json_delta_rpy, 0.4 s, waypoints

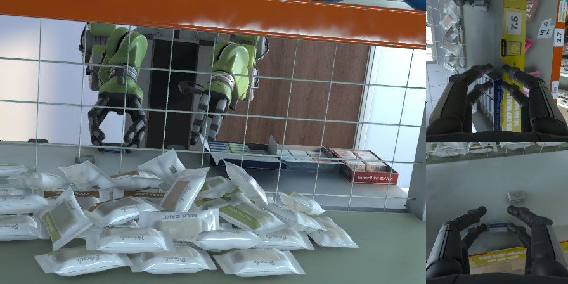R 682 -60 888, 77 6 -64, 7 -100 0, 35, tips 18 -25 146, 18 26 146, -18 27 147, -18 -28 147. L 583 117 886, 80 -16 -57, -59 -8 -81, 15, tips 18 16 147, 18 -15 146, -18 -15 146, -18 15 146. Camera 2068 134 1306, -96 0 -28, -3 99 10

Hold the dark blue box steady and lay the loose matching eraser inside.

{"right": {"position": {"x": 1.2, "y": 1.7, "z": 8.3}, "rotation": {"roll": 0.3, "pitch": -2.1, "yaw": 0.5}, "thumb": {"thumb_x": 0.0, "thumb_y": -0.3, "thumb_z": 0.1}, "index": {"index_x": 0.0, "index_y": 0.6, "index_z": -0.2}, "middle": {"middle_x": 0.0, "middle_y": -3.9, "middle_z": -1.3}, "ring": {"ring_x": 0.0, "ring_y": 5.2, "ring_z": -0.9}}, "left": {"position": {"x": 0.9, "y": -0.7, "z": -0.8}, "rotation": {"roll": 0.3, "pitch": -0.6, "yaw": 0.0}, "grip": 0.04, "thumb": {"thumb_x": 0.0, "thumb_y": -5.0, "thumb_z": 0.0}, "index": {"index_x": 0.0, "index_y": 4.0, "index_z": 0.0}, "middle": {"middle_x": 0.0, "middle_y": 5.2, "middle_z": 0.0}, "ring": {"ring_x": 0.0, "ring_y": -4.0, "ring_z": 0.0}}}
